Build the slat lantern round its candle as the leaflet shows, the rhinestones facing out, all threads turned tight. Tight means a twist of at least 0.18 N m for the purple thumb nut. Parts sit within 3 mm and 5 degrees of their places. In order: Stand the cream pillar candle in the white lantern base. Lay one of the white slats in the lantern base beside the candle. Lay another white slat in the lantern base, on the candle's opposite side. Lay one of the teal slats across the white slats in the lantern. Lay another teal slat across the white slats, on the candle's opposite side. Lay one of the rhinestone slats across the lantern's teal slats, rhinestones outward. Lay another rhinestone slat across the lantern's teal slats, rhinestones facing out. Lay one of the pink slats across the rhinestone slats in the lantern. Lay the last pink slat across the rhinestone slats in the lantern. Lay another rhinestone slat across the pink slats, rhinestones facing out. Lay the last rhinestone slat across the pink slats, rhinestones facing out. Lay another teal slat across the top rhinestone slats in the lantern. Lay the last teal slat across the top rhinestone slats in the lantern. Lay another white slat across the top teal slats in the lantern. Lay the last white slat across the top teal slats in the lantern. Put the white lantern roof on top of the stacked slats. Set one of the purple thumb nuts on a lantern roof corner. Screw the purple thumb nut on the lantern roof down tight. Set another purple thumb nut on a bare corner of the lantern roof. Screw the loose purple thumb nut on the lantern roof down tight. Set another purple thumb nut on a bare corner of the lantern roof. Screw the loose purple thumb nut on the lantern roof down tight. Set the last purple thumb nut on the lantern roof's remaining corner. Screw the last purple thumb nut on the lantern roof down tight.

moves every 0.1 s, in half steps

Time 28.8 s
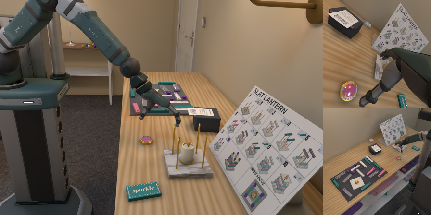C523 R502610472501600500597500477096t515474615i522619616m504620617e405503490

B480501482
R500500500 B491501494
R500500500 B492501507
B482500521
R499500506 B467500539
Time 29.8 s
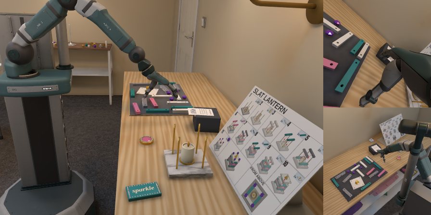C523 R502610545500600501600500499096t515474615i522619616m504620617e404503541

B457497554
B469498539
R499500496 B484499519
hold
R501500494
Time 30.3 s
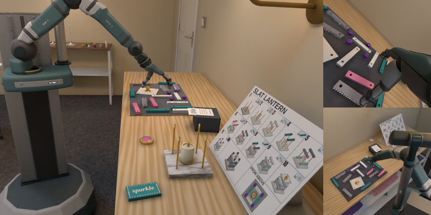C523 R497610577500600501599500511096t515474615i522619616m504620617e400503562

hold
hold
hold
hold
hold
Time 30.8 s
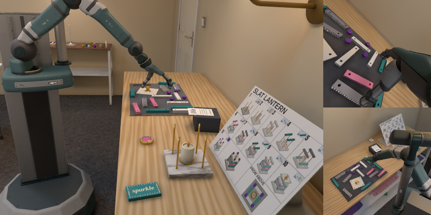C523 R498610576500600501599500510096t515474615i522619616m504620617e400503561

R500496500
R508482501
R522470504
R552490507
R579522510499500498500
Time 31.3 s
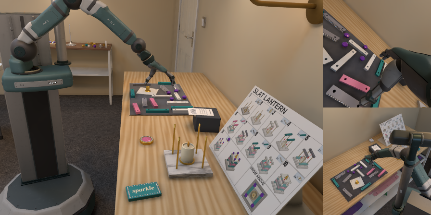C523 R503606577500600501599500510096t515474615i522619616m504620617e402505562

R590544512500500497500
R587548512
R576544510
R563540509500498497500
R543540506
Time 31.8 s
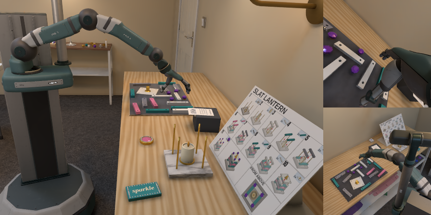C523 R525618580501600501599499511096t515474615i522619616m504620617e416528564

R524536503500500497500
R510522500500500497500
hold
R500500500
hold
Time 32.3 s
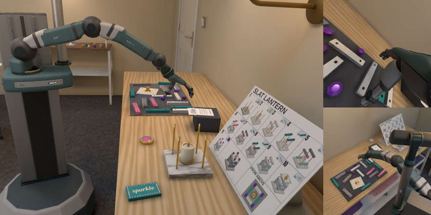C523 R528623581502600501599498511096t515474615i522619616m504620617e419534564

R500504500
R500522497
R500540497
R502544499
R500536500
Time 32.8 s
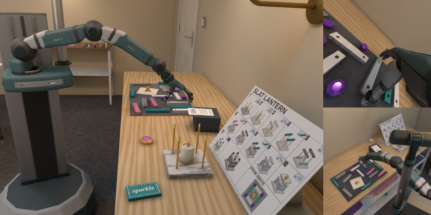C523 R528631581502600501599498511096t515474615i522619616m504620617e420538564

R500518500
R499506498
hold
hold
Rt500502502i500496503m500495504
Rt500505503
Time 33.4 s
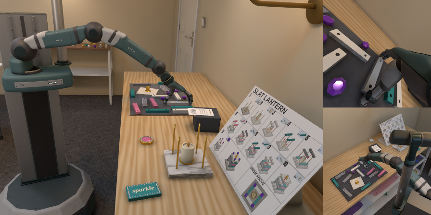C523 R528632580502600501599498511096t515474615i522618616m504619618e421540564

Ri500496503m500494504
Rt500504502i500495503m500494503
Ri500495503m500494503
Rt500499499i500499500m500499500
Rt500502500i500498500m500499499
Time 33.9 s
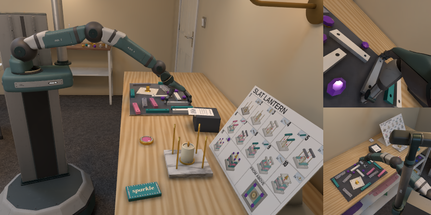C523 R528632580502600501599497511096t515478618i521613620m504612623e421540564

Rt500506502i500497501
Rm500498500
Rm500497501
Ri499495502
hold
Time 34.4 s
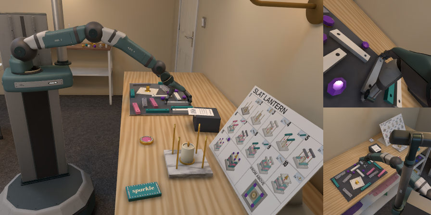C523 R528632580502600501599498511096t515481619i521614620m504613622e421540564

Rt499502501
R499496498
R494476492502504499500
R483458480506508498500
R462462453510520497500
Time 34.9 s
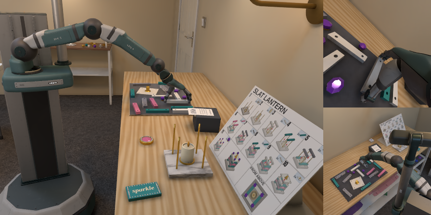C523 R528629579503600502600497509096t515480619i521613620m504612622e419534563

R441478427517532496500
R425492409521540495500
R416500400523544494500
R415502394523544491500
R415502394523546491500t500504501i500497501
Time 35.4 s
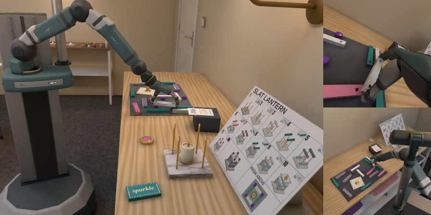C523 R508625555514597519595492471096t515480619i521613620m504612622e410514552

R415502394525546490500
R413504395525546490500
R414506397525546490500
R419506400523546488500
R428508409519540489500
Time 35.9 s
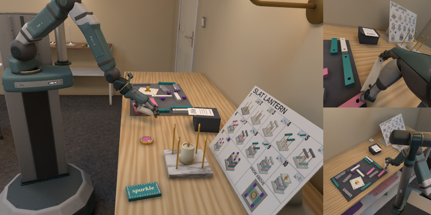C523 R486625529535589530573494432096t515481619i521613620m504612622e401506540

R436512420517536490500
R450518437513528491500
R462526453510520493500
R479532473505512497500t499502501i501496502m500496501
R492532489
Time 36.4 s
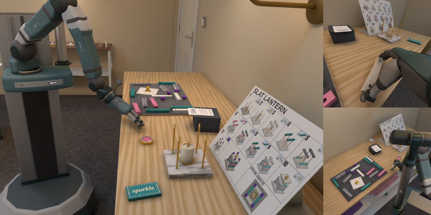C523 R474631515549582530555498417096t515481619i521613620m504612622e401508532

R499518496
hold
R500502500
hold
Rt498503501i499498501m500498501
Rt500501500i500499500m500499500
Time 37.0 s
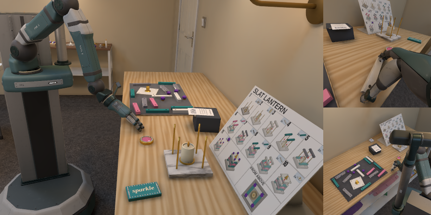C523 R474633514549582530555497417096t514480619i522613620m505612622e402510531

Rt500499499i500501499m500501499
Rt499497498i500503498m500503498
Rt502495497i500505497m500505497
Rt500494496i500506496m499508494
Rt499496498i499504497m499506496
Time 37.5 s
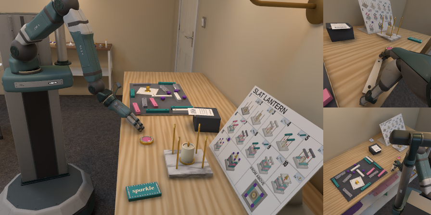C523 R474633514549582530555498417096t515475616i522618617m505618618e402510531

Rt500498499
Rm500501500
hold
hold
R500476510500498500500t500508505i500488508m500488508
R499452526500496500500t500513507
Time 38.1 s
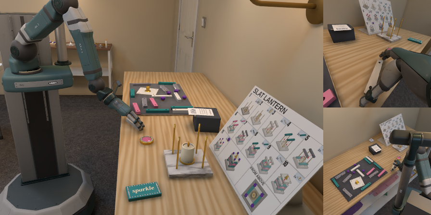C523 R474630516548582530556498417096t515476617i521615619m504616621e401508532

R495450558500488500500i500486507m500487507
R493460591498482501500t500507504i500485504m500487503
R488468614498476501500i500488503m500487502
R482472626498474501500t500506502i500491501m500489500
R475474631500472500500t500513502i500487500m500488500
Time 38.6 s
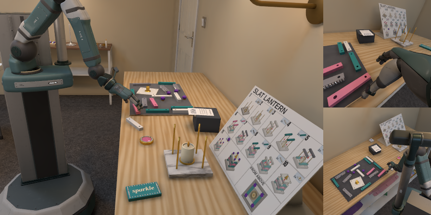C523 R470620542541583538571497430092t515489623i521595625m504596625e394498544

R470474630500472500500i500488500m500488500
R461474628500470500500t500513501i500488500m500488500
R454474626500470500500t500512500i500488500m500488500
R450474619500472500500t500512500i500488500m500488500
R447476609500472500500t500511500i500495500m500489500
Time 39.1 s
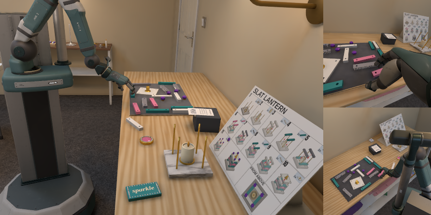C523 R458613574531583546587496450052t515509624i521575625m504577625e385491558

R451478594500476500500t500511500i500495500m500495500
R459482576500480500500t500511500m500497500
R474490546500488500500t501500500
R490496520t501503499i500495499m500497499
Rt500501500i500499500m500499500
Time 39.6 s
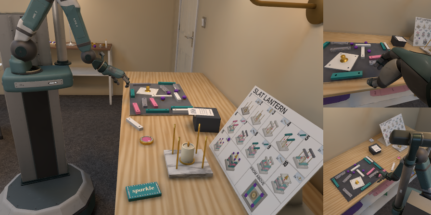C523 R451610587525583549592496461038t516518624i521570625m504571625e378487563

Rt500506500i500498500m500499500
Rt500504500i500502500m500501500
Ri500499500m500499500
Ri500502500m500501500 B503500499
B512500497
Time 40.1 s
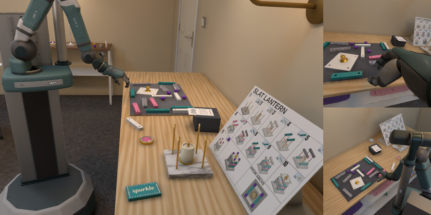C523 R451610586525583549592496460034t516522624i521571625m504571625e379487562

Ri500501500 B525500495
B538500496
B548500496
B555501492
B560501490
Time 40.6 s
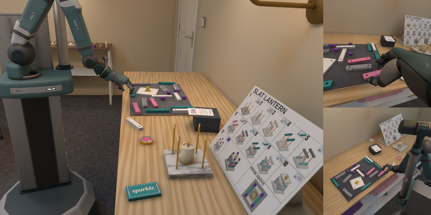C523 R461610557528583548590496456035t516522624i521572625m504572625e386487540

B563501487
B563501485
B558501485
B552501485
B543501487
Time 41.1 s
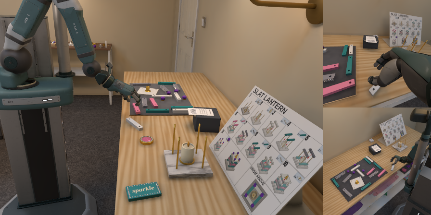C523 R471610524530583547587496451035t516522624i521572625m504572625e397487508

B532501489
B519501493
hold
hold
R497480507491492501500 B500500500
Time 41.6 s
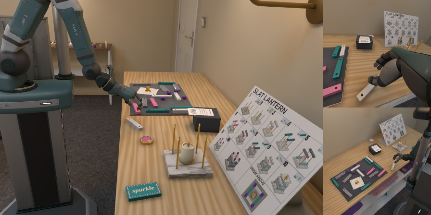C523 R474610513530584546587496450035t516522624i521572625m504572625e399487498

R497466510481482501500
R492480516467466502500
R490506527453450504500
R490522531448444503500
R489528530450442502500
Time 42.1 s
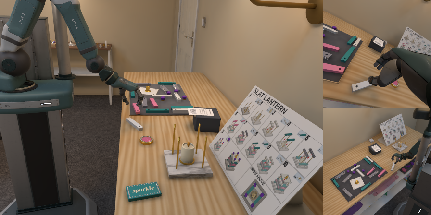C523 R471609518515597520599486492035t516522624i521572625m504572625e394485499

R485530530450440502500
R486532532451440500500
R486534532453440499500
R485536530454440498500
R486540525464452498500
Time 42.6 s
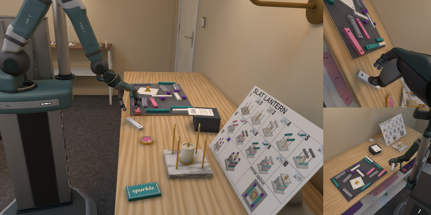C523 R468619524515597484587495550035t516522624i521572625m504572625e399488505

R490542517477466499500
R494526509487482499500
hold
hold
R498500501
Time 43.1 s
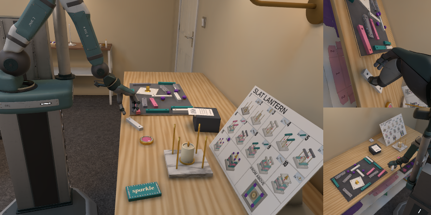C523 R467623525518596478580499560035t516522624i521572625m504572625e404491507

R498504501
R500522500
R499542498
R500546497
R500536500
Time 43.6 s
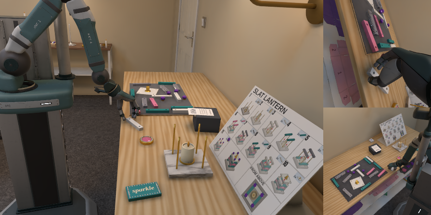C523 R467631525517596477580499559035t516522624i521572625m504572625e410495509

R500518500
hold
R499502498
R499502498501502502500
hold
R499502498500500500500
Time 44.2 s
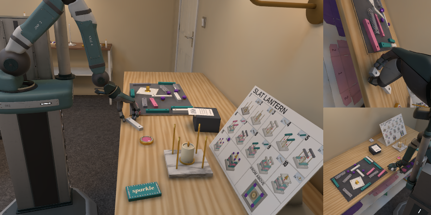C523 R467633525517596478581499559034t516522624i521571625m504572625e412497509

hold
Ri500501501
Rt499504500i500496500m500495500
hold
R500500500i500495500m500495500
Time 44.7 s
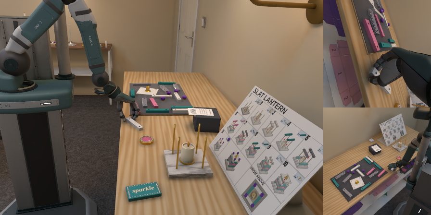C523 R467633525518596478581499559028t515525624i521570625m504568625e412497510

Rt500503500i500495500m500495500
Rt500503500i500495500m500495500
Rt500503500i500494500m500495500
Rt500503500i500494500m500495500
Rt500499500i500494500m499500500
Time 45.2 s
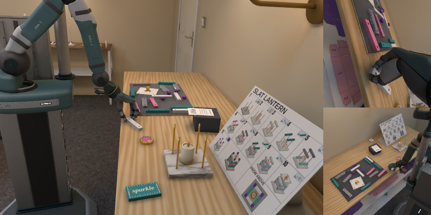C523 R467632525518596478581499559019t515528624i521563626m504562626e412497509

R499502498m500501500
Rt501507498i500496498m500498499
Rt502516496i500492497m501495498
Rt502521494i500489495m500493497
Rt502518495i500489496
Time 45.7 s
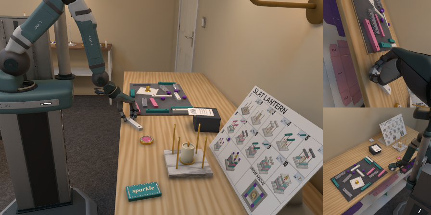C523 R466633525517596478581499559017t515529624i521561625m504562625e412497509

Ri500488496
hold
hold
hold
hold
hold
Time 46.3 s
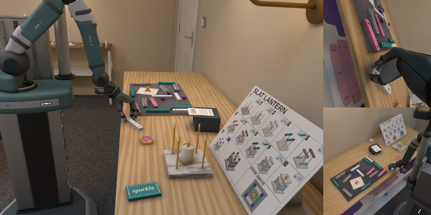C523 R466632525518596478581499559017t515529624i522561625m504562625e412497509

R500474500
R500442500
R500416500
R499400498
R504386495
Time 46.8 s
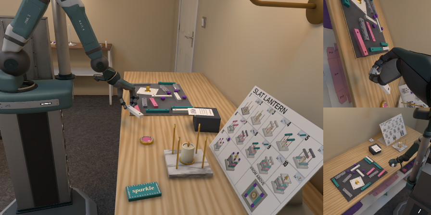C523 R466613525518596478581499559017t515529624i522561625m504562625e397487505

R514384488500504500500
R541406468500510500500
R573438443500518503500
R590472423500522503500
R592492412500522500500
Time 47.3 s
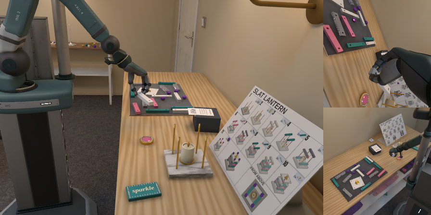C523 R482595512513596476588500547017t515529624i522561625m504562625e387482499

R588498403499522498500
R583500396499522498500
R577502391500522500500
R570502389500522500500
R565500385499522498500
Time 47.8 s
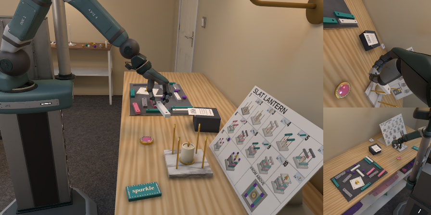C523 R503595485507596474596501528017t515529624i522561625m504562625e402488492

R560498384499520498500
R550494391499518498500
R540490398500516500500
R531488412500514500500
R524490427499512498500
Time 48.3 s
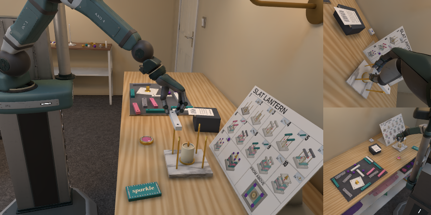C523 R515592459502596473599501513017t515529624i522561625m504562625e410495483

R516504447
R507518468499504498500
R502516486500502500500
hold
hold
hold
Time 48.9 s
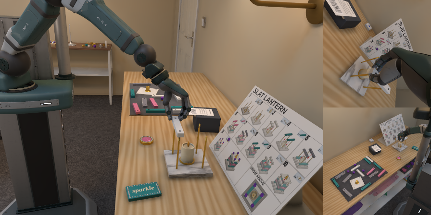C523 R516595453502596473600501510017t515529624i522561625m504562625e413498480

R499500498499500498500
R499502496499500496500
R498504497
R499506498
R500508500500500500500
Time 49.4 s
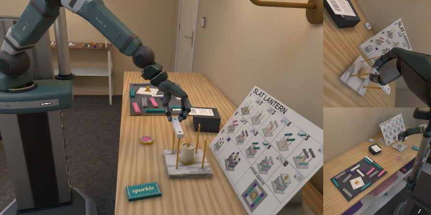C523 R516596453504596472600499509017t515529624i522561625m504562625e413498480

R500510500
R500510500
R500510500
R500508500
hold
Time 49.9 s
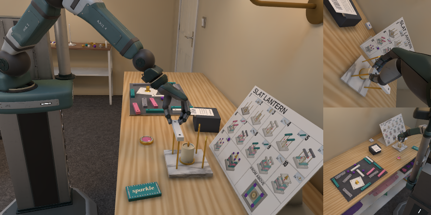C523 R516598453503596472600499510017t515529624i522561625m504562625e414499480

hold
hold
R497514500t501514496i498491497m501495498
R497528500t501511497i498493498m501496499
R500534500t501508498i499495498m501497499
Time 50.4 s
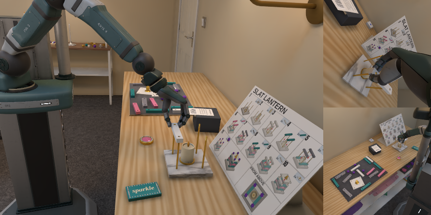C523 R516602453504596472600499510017t515529624i520561625m504562625e415500480

R500536500t501507499i500496499
R499536498t501506499m500498500
R499538498t501505499i500497500
R500538500t500503500
R500534500t499500500i500499500m500499500
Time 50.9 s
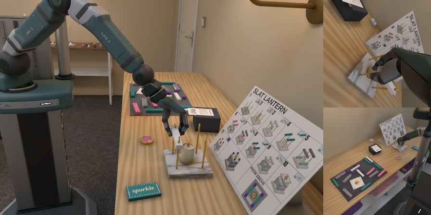C523 R516612453503596472600499509011t516533624i520558625m505560625e419504478

R500534500t499501501i501497500m500496500
R500534500t499503500i501496500
R500534500m499496500
R500534500t500504500i500496500m499495500
R500524500i500496500
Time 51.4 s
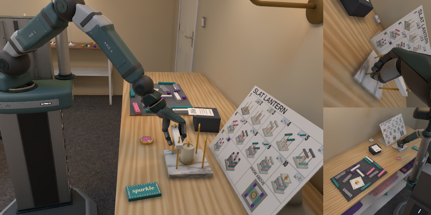C523 R516621453503596472600499509002t515537624i521553625m504554625e423509477

R500510500t500503500m500496500
Rt500499500i500499500m501500500
Rt500502499i499499499m501500499
Ri500499500
Rt500501500i501500500m499500500
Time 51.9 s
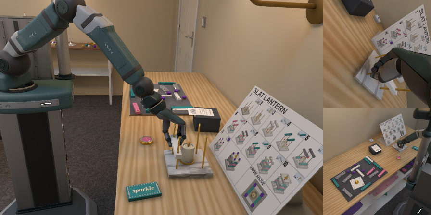C523 R516622453503596472600499509000t515537624i521552625m505553625e424510477

Rt500498500i501502500m499502500
Rt500495501i500504500m499504501
Rt500490500i500512500m500511500
Rt500485500i499517500m500513500
Rt500489500i500515500m500514500
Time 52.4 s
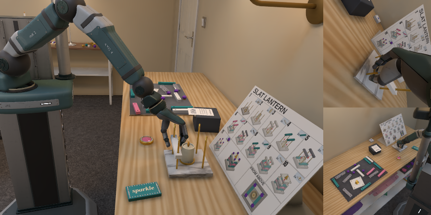C523 R516622453504596472600499509025t515525624i521565625m504565625e424510477

Rt500494500
Ri500504500
Rm501502500
hold
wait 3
R500514500
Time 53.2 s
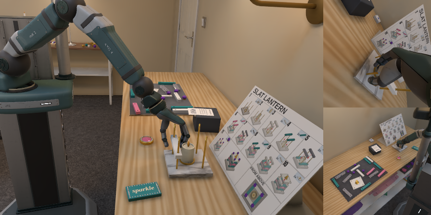C523 R516622453503596472600499509035t515522624i521572625m504572625e424510477

R499526498
R499530498
R500526497
R500516500
R500506500501500502500
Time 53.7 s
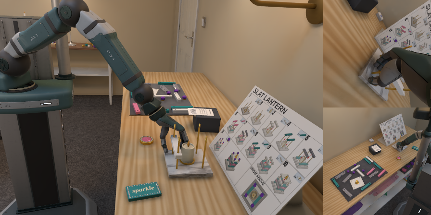C523 R516628452503596472600499509035t515522624i521571625m504572625e427513476

hold
hold
hold
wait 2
R496484522500496500500i500501501
R495468548500492500500
